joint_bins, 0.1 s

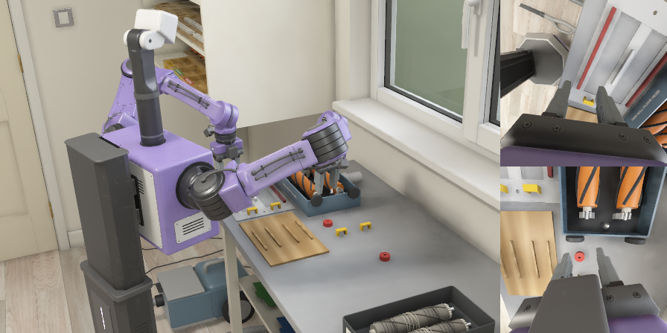R joints 120 35 56 93 -38 -78 -15, 544 -136 114, 3 17 -98, 99 -13 1, 44. L joints 134 43 53 128 -43 -82 -3, 377 138 115, 0 0 -100, 99 -13 0, 45. Torso joints 672. Base. Camera -694 -1432 964, 55 74 -40, 79 -61 -6

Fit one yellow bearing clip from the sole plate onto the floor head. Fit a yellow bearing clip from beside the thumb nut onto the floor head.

128 128 128 128 128 128 128 120 128 128 128 128 128 128 128 122 128 128 128 128
